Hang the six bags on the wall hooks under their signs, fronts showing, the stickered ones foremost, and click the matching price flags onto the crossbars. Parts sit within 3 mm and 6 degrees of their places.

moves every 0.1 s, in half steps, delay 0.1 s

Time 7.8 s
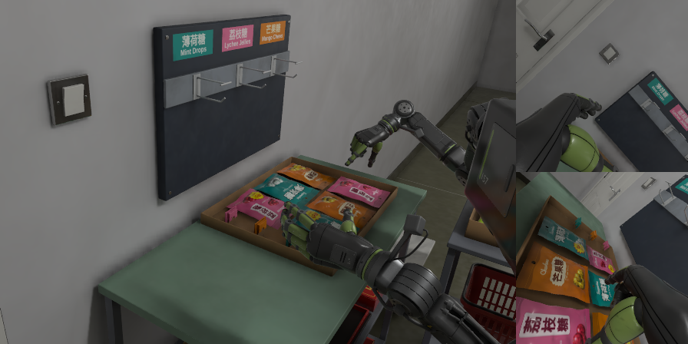C524 R591644600469595507428481434071t515488623i515605624m506543575r490540566l478539560e670630569 L533601441485497599598511515096t515512623i521394624m504394625r487393622l472396602e625646374

R521538519540456502500
R518538517536460501500
R512536511523474499500
R506530505510488499500
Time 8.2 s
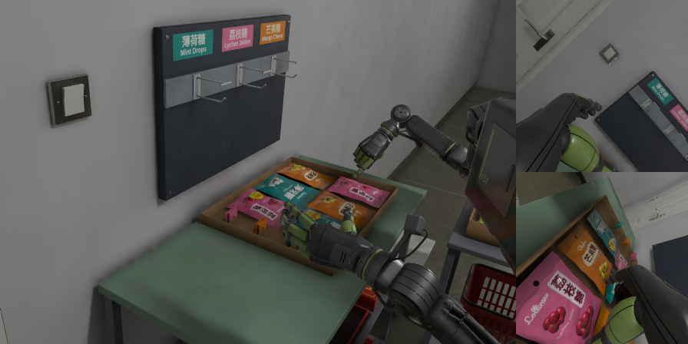C524 R594652604464591520448498415071t515488623i515605624m506543575r490540566l478539560e672629570 L533601441485497599598511515096t515512623i521394624m504394625r487393622l472396602e625646374

R500518500
hold
hold
hold
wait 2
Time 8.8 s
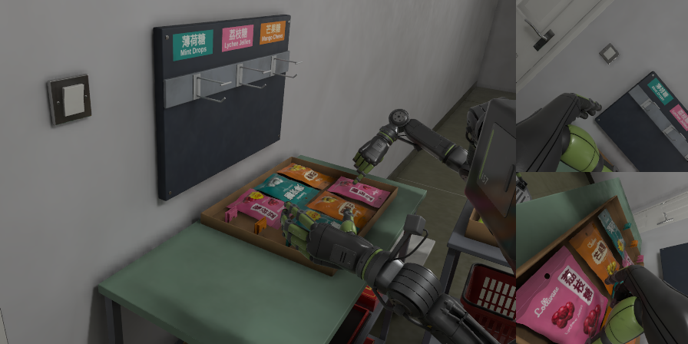C524 R595655604464591521450500413071t515488623i515605624m506543575r490540566l478539560e672629569 L533601441485497599598511515096t515512623i521394624m504394625r487393622l472396602e625646374

R499494496
hold
hold
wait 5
R499510496
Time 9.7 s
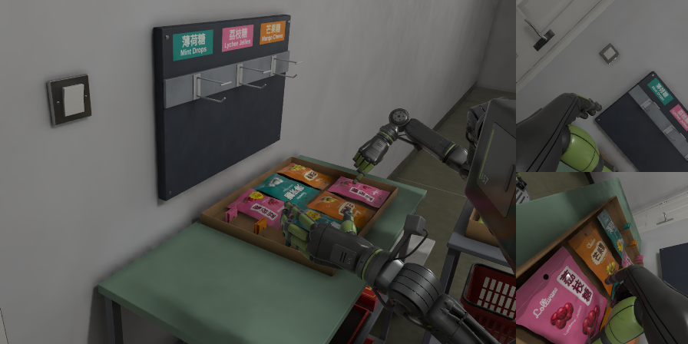C524 R595655604464591521450500413071t515488623i515605624m506543575r490540566l478539560e672629570 L533601441485497599598511515096t515512623i521394624m504394625r487393622l472396602e625646374

R496526495501500502500
R494540494
R492546494
R494542495
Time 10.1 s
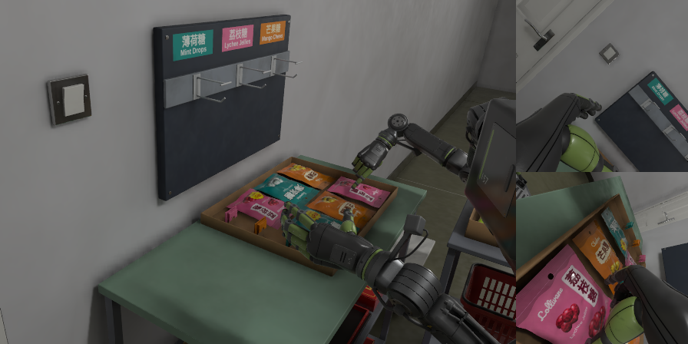C524 R593662603463590521450500413071t515488623i515605624m506543575r490540566l478539560e672631567 L533601441485497599598511515096t515512623i521394624m504394625r487393622l472396602e625646374

R499534496
R499522498
R499514498
R499508498
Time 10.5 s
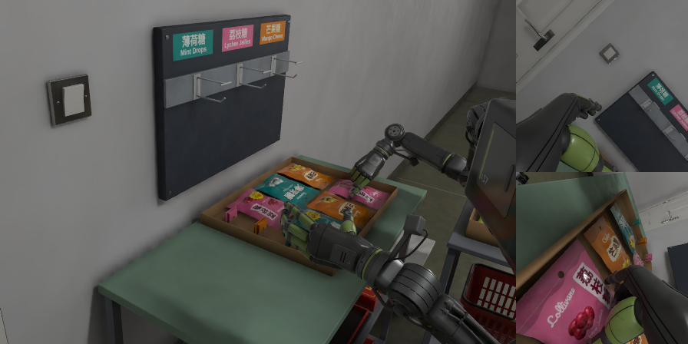C524 R593668603463590521450500413072t515488623i515606624m506543575r490540566l478539560e671633566 L533601441485497599598511515096t515512623i521394624m504394625r487393622l472396602e625646374

hold
Ri501500500
Rt501506501i500490502
Rt501512502i500482502
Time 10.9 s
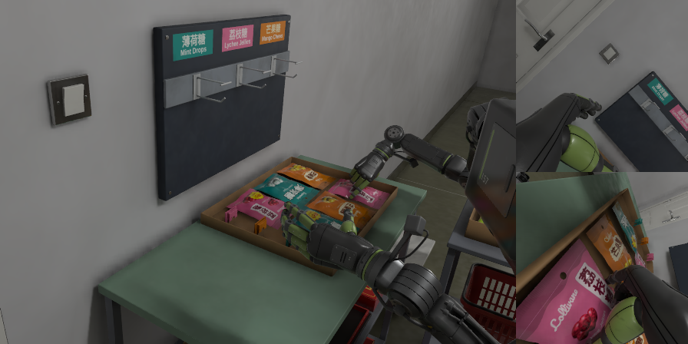C524 R593669603463590521450500413071t514488623i515605624m506543575r490540566l478539560e671633565 L533601441485497599598511515096t515512623i521394624m504394625r487393622l472396602e625646374

Rt501513501i500483501
Rt501515501i501486501
Rt501514500i501487500
Rt501501500i501486500
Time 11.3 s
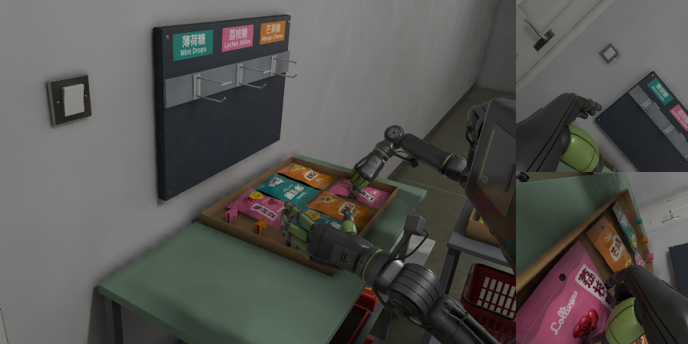C524 R593669603463590521450500413051t514501624i515589625m506543575r490540566l478539560e671633566 L533601441485497599598511515096t515512623i521394624m504394625r487393622l472396602e625646374

hold
Ri501487500
R502500499t501514501i501494500m500500499r500500499l501500499
Rt501523500i502487499m500500497r500500497l501500497
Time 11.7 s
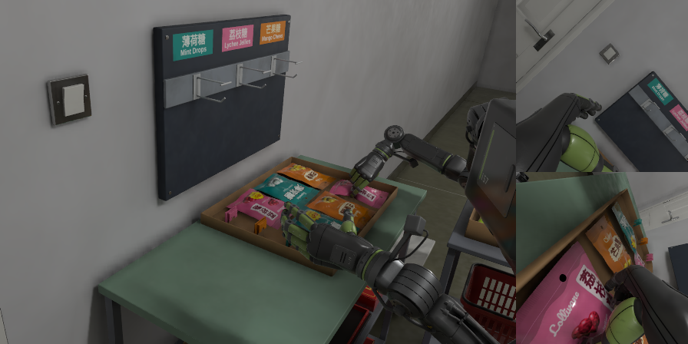C524 R593669603463590521450500413049t515499624i514581625m506544574r490540566l479539560e671633565 L533601441485497599598511515096t515512623i521394624m504394625r487393622l472396602e625646374

Rt501529499i502482498
Rt502524498i502481497m500500497r500500497l501500497
Rt502521497i502481496m500500497r500500497l501501497
Rt502518496i502483496m500500497
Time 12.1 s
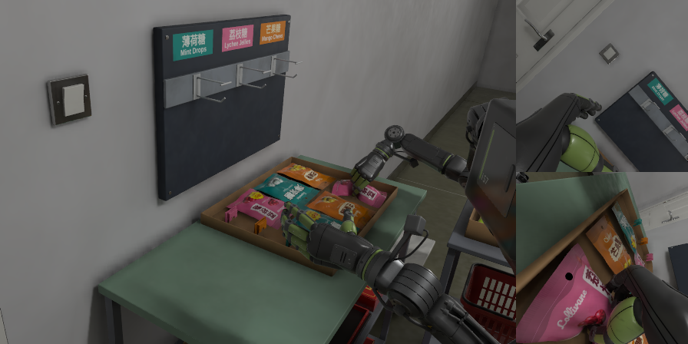C524 R593669603463590521450500413018t515522624i516567623m506544570r490540562l479539556e671633565 L533601441485497599598511515096t515512623i521394624m504394625r487393622l472396602e625646374

Rt502516497i501486497m500500497r500500497l500500498
Rt501506499i500496500m500500497r500500497l500500498
Rt500500501i499501502m500500497l500500498
Ri499502502m500500497r500501498l500501498
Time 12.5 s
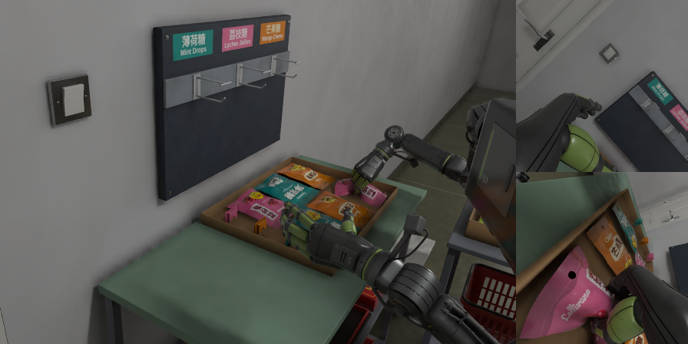C524 R593669603463590521450500413007t515529623i516559623m506544566r490540559l479540553e671633565 L533601441485497599598511515096t515512623i521394624m504394625r487393622l472396602e625646374

Rt500495502i499506502m500501500r500502500l500501500
Rt500498501i499504501m500500503r500501502l500500502
Rm500500505r500500504l500499504
Rm500499505r500499504
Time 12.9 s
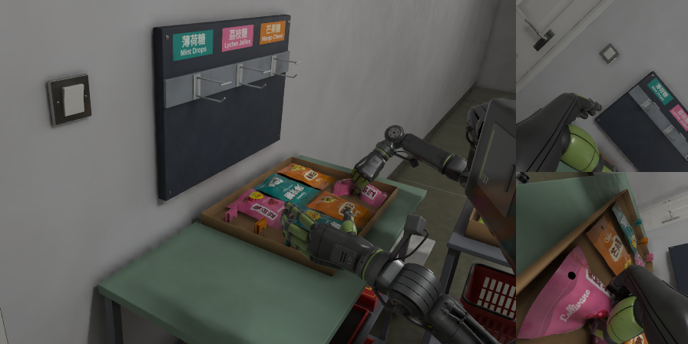C524 R593669603463590521450500413013t514525624i515563624m506544567r490541560l478540555e671633565 L533601441485497599598511515096t515512623i521394624m504394625r487393622l472396602e625646374

Rm500500504l501500503
R497498499m500500503r500500502
R497492499
R498482501m500500502
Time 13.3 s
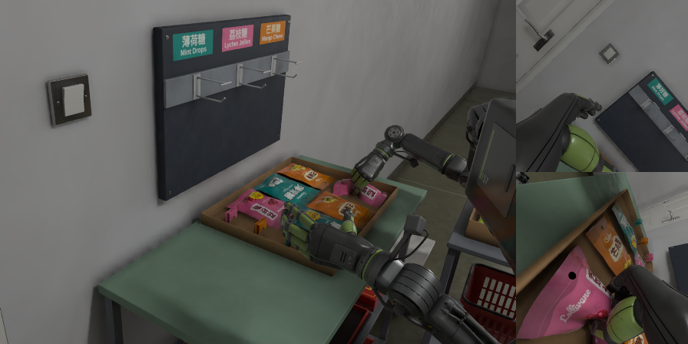C524 R593669603463590521450500413014t514525624i515564625m506543571r490541563l479540557e671633565 L533601441485497599598511515096t515512623i521394624m504394625r487393622l472396602e625646374

R500472500
R499462498i500498500
R499454498t500502500
R499452498
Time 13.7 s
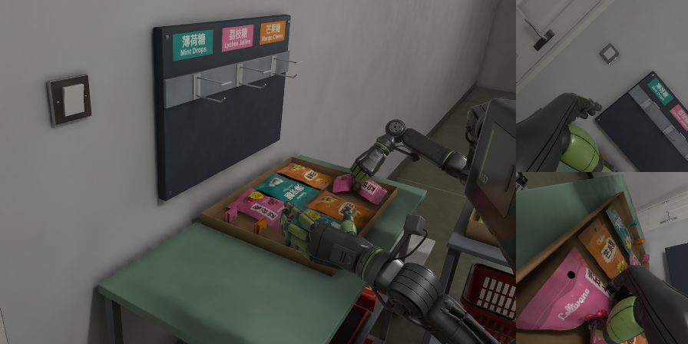C524 R593661603463590521450500413015t515524625i515565625m506543572r490541564l479540558e672631567 L533601441485497599598511515096t515512623i521394624m504394625r487393622l472396602e625646374

R501460497
R499470498
R499480498
R499488498
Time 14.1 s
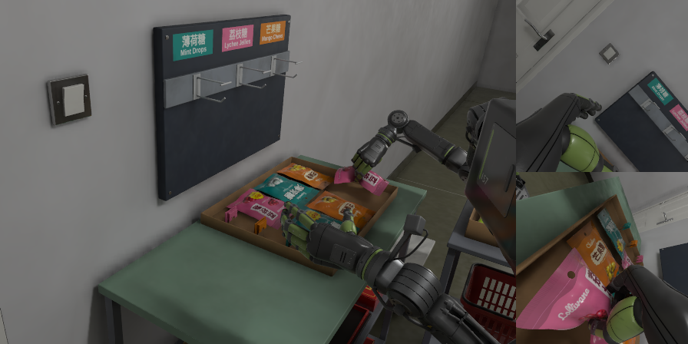C524 R593656603463590521450500413014t515525625i515565625m506543572r490541564l479540558e672630569 L533601441485497599598511515096t515512623i521394624m504394625r487393622l472396602e625646374

hold
hold
hold
R501484496500502500500
R497470490499508503500
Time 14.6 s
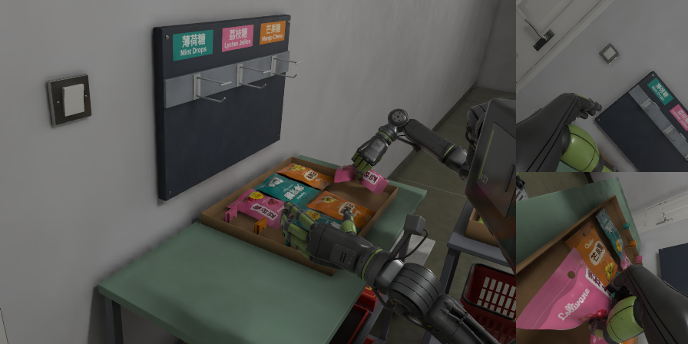C524 R593655603463590521450500413014t515525625i515565625m506543572r490541564l479540558e672629569 L533601441485497599598511515096t515512623i521394624m504394625r487393622l472396602e625646374

R478456484493526504500
R455450478485544505500
R440450477483556505500e472522490
R435454479482560503500e466522492
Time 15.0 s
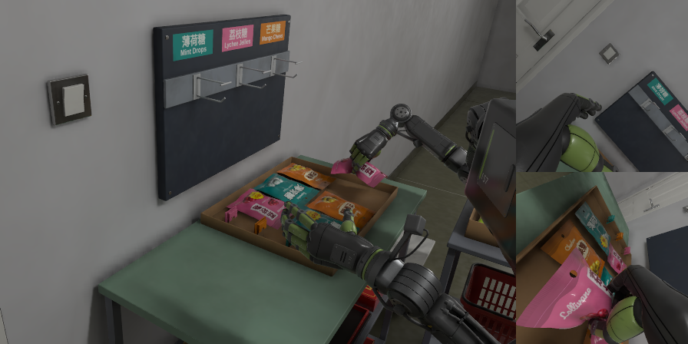C524 R588647600465591523435494424014t515525625i515565625m506543572r490541564l479540558e671631568 L533601441485497599598511515096t515512623i521394624m504394625r487393622l472396602e625646374

R434458483480562502500
R437462486479562500500
R443470484477560501500
R447478477476560505500
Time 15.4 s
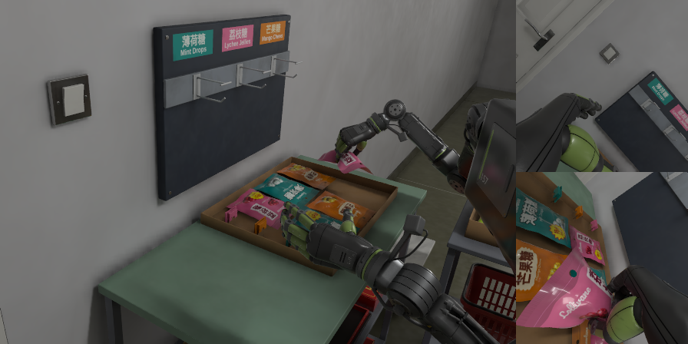C524 R574638597475594523409485463014t515525625i515565625m506543572r490541564l479540558e663634568 L533601441485497599598511515096t515512623i521394624m504394625r487393622l472396602e625646374

R457492457470558511500
R466504437464556520500e468556430
R470512430465554523500e468564405
R470512430467554523500e465558396
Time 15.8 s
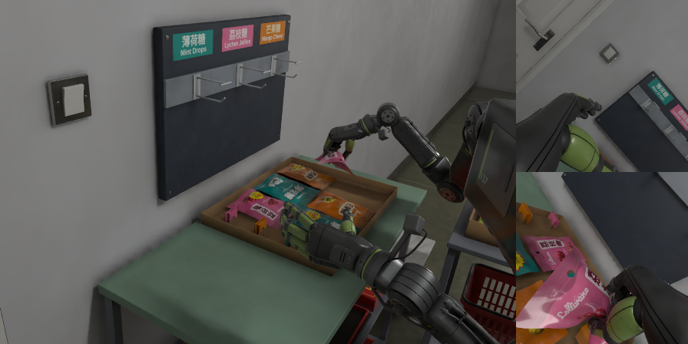C524 R564637586473596509405472515014t515525625i515565625m506543572r490541564l479540558e653645556 L533601441485497599598511515096t515512623i521394624m504394625r487393622l472396602e625646374

R464498440467552521500e448544407
R457482451466548517500
R451468459467546515500e417514450
R448460460471544513500e424500478
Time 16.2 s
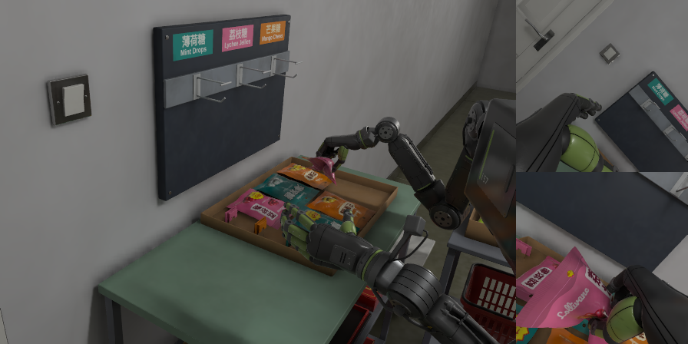C524 R554636574461592497424469557014t515525625i515565625m506543572r490541564l479540558e639652539 L533601441485497599598511515096t515512623i521394624m504394625r487393622l472396602e625646374

R445450459473542515500e432492496
R446446460476544518500e428486497
R446440469479550519500e423480503
R449436478481558521500e413472502
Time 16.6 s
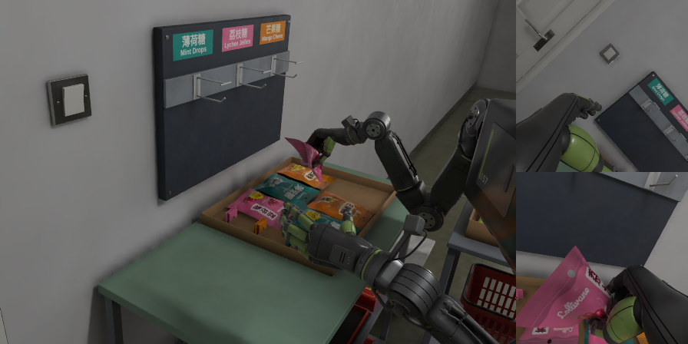C524 R543626566450586494447475581014t515525625i515565625m506543572r490541564l479540558e627650538 L533601441485497599598511515096t515512623i521394624m504394625r487393622l472396602e625646374

R451428484484562522500e403462499
R448424481485562526500e394456477
R446416475486562528500e390448451
R447414471486560529500e392438437
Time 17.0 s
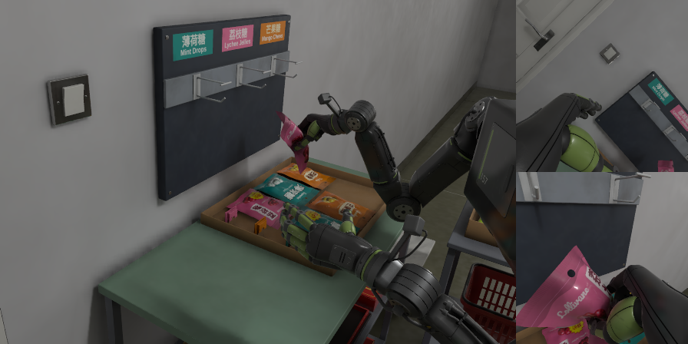C524 R529609561435575511497483599014t515525625i515565625m506543572r490541564l479540558e600639533 L533601441485497599598511515096t515512623i521394624m504394625r487393622l472396602e625646374

R449416472486552528500e405432431
R452428479484544524500e420430439
R463450495488528516500
R476472510494512506500
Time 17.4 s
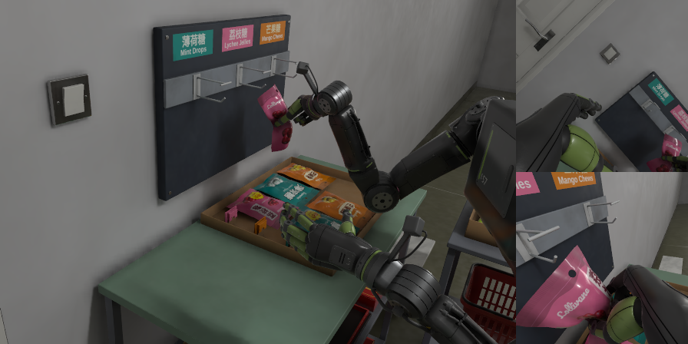C524 R517593556429565528535498594014t515525625i515565625m506543572r490541564l479540558e583625522 L533601440485497599598511515096t515512623i521394624m504394625r487393622l472396602e625646374

R489488512
hold
R503498501501500502500
hold
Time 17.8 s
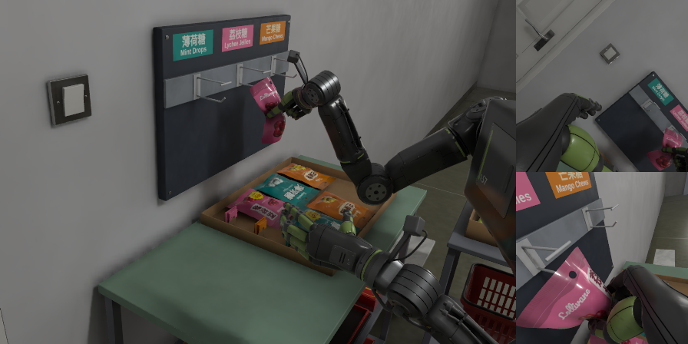C524 R514591558430565529538500593014t515525625i515565625m506543572r490541564l479540558e581623522 L533601441485497599598511515096t515512623i521394624m504394625r487393622l472396602e625646374

hold
hold
hold
R505500503
R506500505
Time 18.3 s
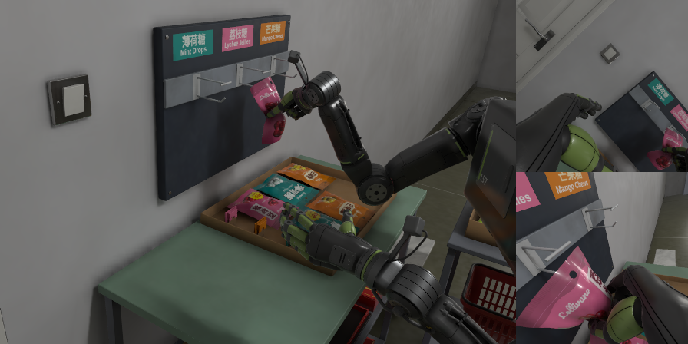C524 R514591558429564529538500593014t515525625i515565625m506543572r490541564l479540558e581624522 L533601441485497599598511515096t515512623i521394624m504394625r487393622l472396602e625646374

hold
hold
hold
hold
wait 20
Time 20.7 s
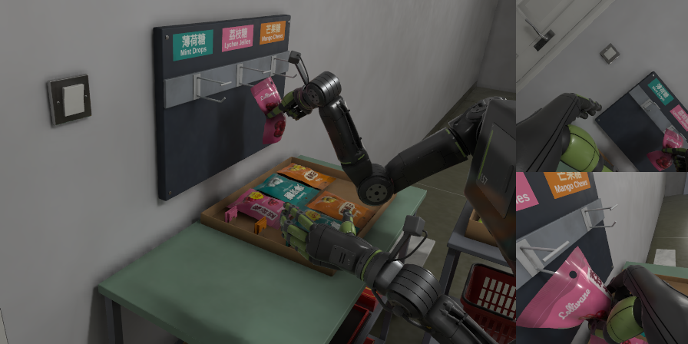C524 R515591558429564529538500593014t515525625i515565625m506543572r490541564l479540558e581624522 L533601441485497599598511515096t515512623i521394624m504394625r487393622l472396602e625646374

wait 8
R500500513
R495502523
R491506526
R488506523
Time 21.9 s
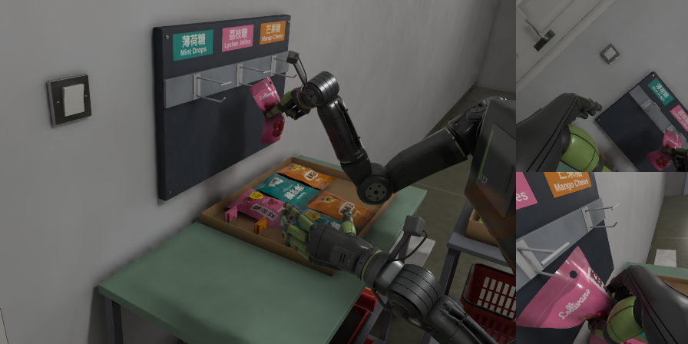C524 R513592562429564529538500593014t515525625i515565625m506543572r490541564l479540558e581624523 L533601441485497599598511515096t515512623i521394624m504394625r487393622l472396602e625646374

R488510516
R490510509500502500500
R492510507499502503500
R489508505499502503500
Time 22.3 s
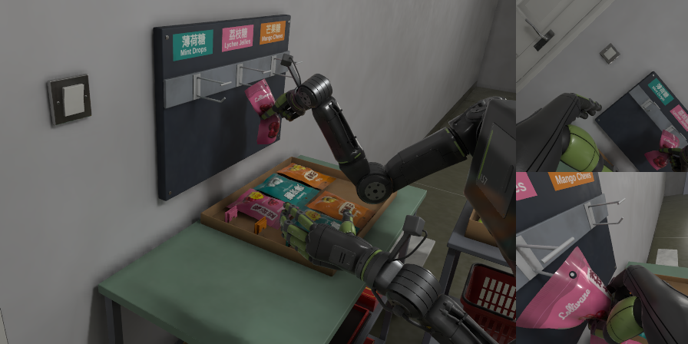C524 R510594564429564530539500592014t515525625i515565625m506543572r490541564l479540558e582624524 L533601441485497599598511515096t515512623i521394624m504394625r487393622l472396602e625646374

R489510505499502503500
R489510505497506505500
R486510502495512510500
R481508500494516514500
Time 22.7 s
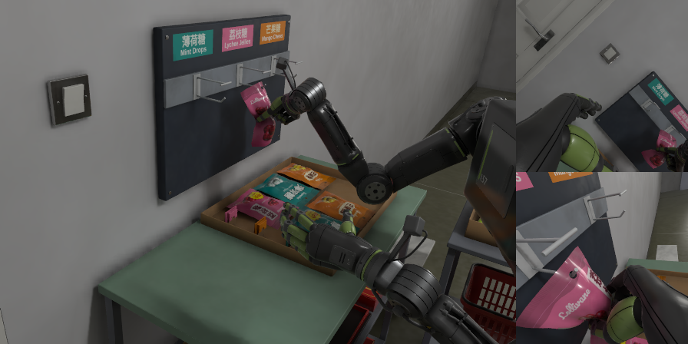C524 R507597566428562532544504590014t515525625i515565625m506543572r490541564l479540558e581623523 L533601441485497599598511515096t515512623i521394624m504394625r487393622l472396602e625646374

R480506498494516514500e490488495
R487504498493514513500e492488502
R496500499496508508500
hold
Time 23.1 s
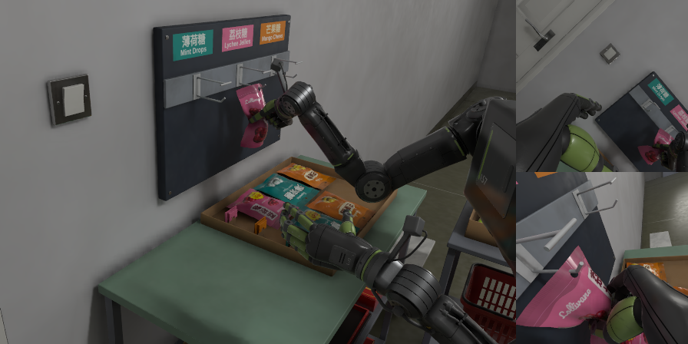C524 R503598565426557537551512585014t515525625i515565625m506543572r490541564l479540558e580621522 L533601441485497599598511515096t515512623i521394624m504394625r487393622l472396602e625646374

R503498501
hold
hold
hold
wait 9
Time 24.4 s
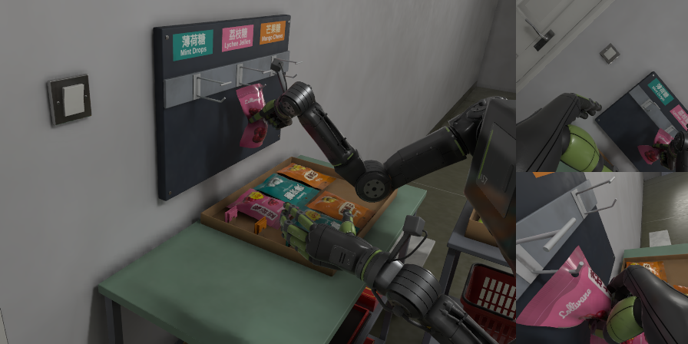C524 R503599565426557537551512585014t515525625i515565625m506543572r490541564l479540558e580622522 L533601441485497599598511515096t515512623i521394624m504394625r487393622l472396602e625646374

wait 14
Rt500493501i499508502m500500501r500500501l500500501
Rt500476501i499527502m500500502r500500502
Rt501466498i500537498l500500502
Rt501472497i501530496l500499501
hold
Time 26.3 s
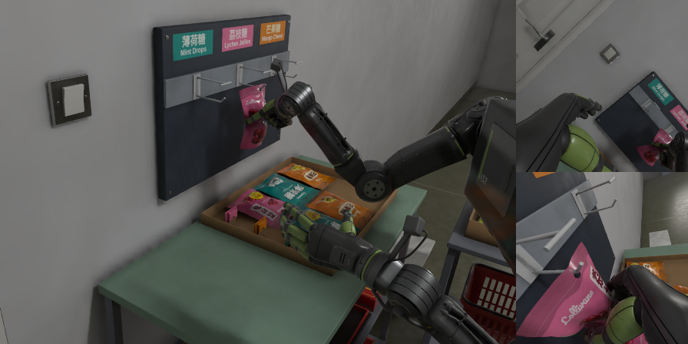C524 R503598565426557537551512585048t515504626i514590627m506543574r490541565l479540559e580622522 L533601441485497599598511515096t515512623i521394624m504394625r487393622l472396602e625646374

Rt500494499
hold
hold
hold
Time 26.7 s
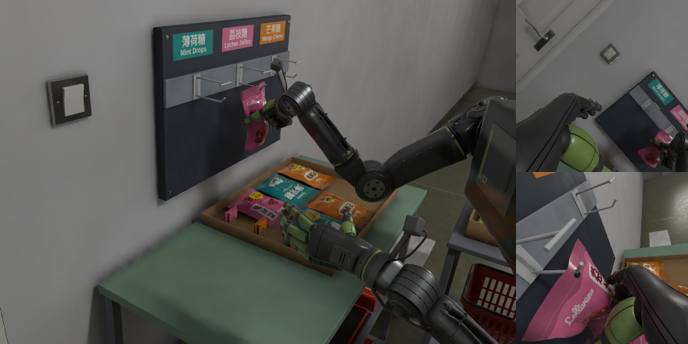C524 R503598565426557537551512585071t515488623i515606624m506543574r490541566l479539559e580622522 L533601441485497599598511515096t515512623i521394624m504394625r487393622l472396602e625646374

hold
hold
hold
hold
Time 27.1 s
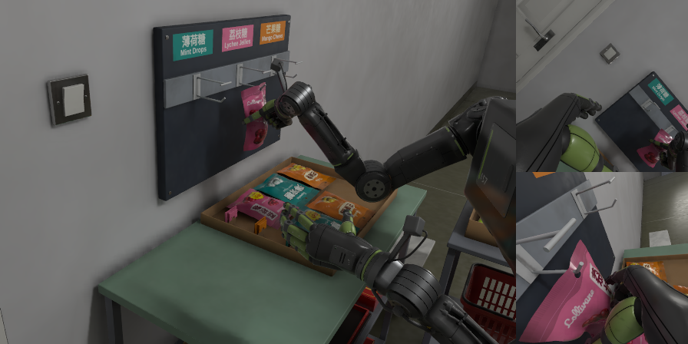C524 R503598565426557537551512585071t515488623i515606624m506543574r490541566l479539559e580622522 L533601441485497599598511515096t515512623i521394624m504394625r487393622l472396602e625646374

R508498498
R515498493
R522498489
R529498485
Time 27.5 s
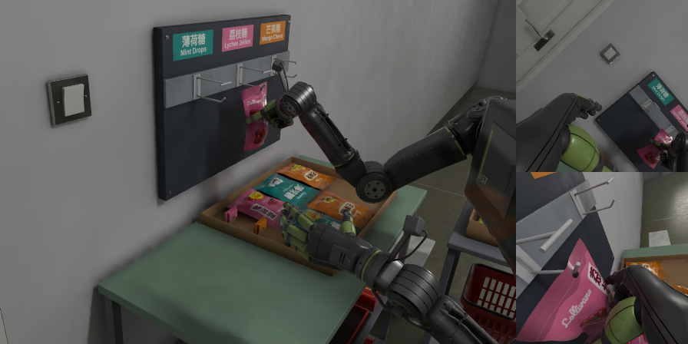C524 R504599565426557536551512585071t515488623i515606624m506543574r490541566l479539559e580622522 L533601441485497599598511515096t515512623i521394624m504394625r487393622l472396602e625646374

R539500477e515520500
R547504471503498497500e523528505
R547508469512486490500e532536509
R540512468522474483500e540542515
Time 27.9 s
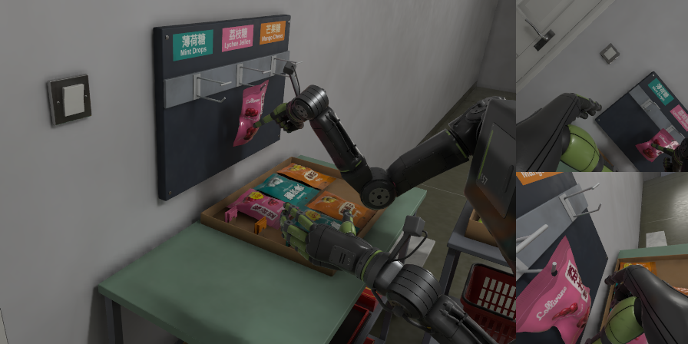C524 R512599560426557537551511585071t515488623i515606624m506543574r490541566l479539559e584627522 L533601441485497599598511515096t515512623i521394624m504394625r487393622l472396602e625646374

R536520474527464473500e547544529
R532528482533456465500
R529530487534454460500
R526530488531452459500
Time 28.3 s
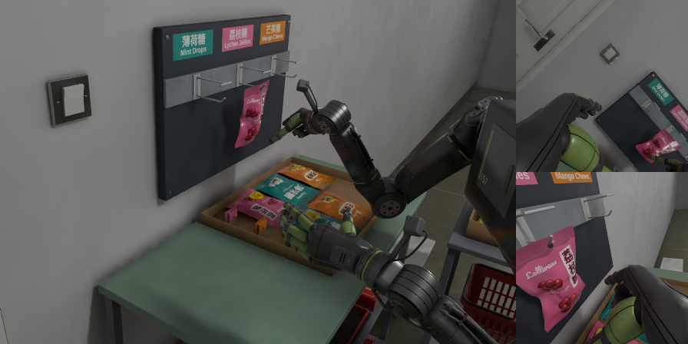C524 R521605553431566529521480596071t515488623i515606624m506543574r490541566l479539559e597638530 L533601441485497599598511515096t515512623i521394624m504394625r487393622l472396602e625646374

R523528487527450460500
R521526485525450461500e538510553
R518526484525448461500e532502555
R514526485523446461500e527498552
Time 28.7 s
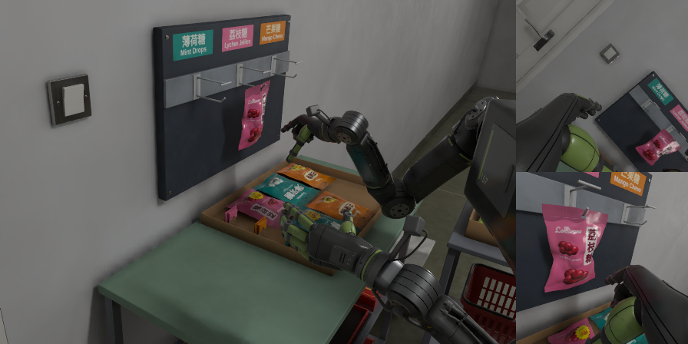C524 R526612549443580521476460589071t515488623i515606624m506543574r490541566l479539559e606641541 L533601441485497599598511515096t515512623i521394624m504394625r487393622l472396602e625646374

R512530490523448461500e527494552
R511534495525448461500e528490556
R507540496528446462500
R506542498527446466500
